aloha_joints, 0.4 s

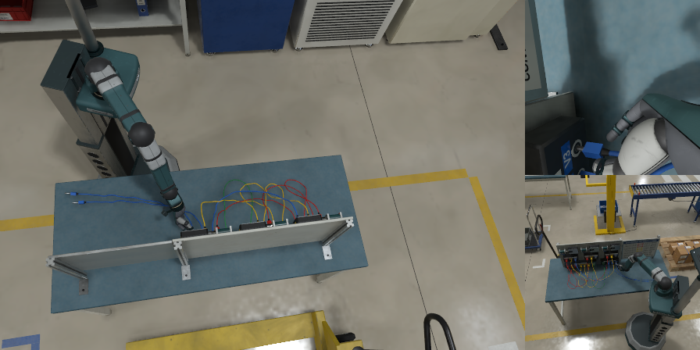R joints 44 83 81 -25 161, 535 -460 946, 82 -52 -21, -29 -7 -95, 16, tips 14 25 124, 15 69 125, 7 44 73. Torso joints 936. Base. Camera 747 -864 2802, 3 38 -92, 98 19 11
[0.764, 1.442, 1.410, -0.444, 2.816, 0.17, 0.014, 0.025, 0.124, 0.015, 0.069, 0.125, 0.007, 0.044, 0.073, 0.936, 0.000, 0.000, 0.000]

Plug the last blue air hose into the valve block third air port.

[0.761, 1.438, 1.428, -0.484, 2.811, 0.07, 0.015, 0.031, 0.124, 0.016, 0.060, 0.125, 0.007, 0.044, 0.074, 0.936, 0.000, 0.000, 0.000]
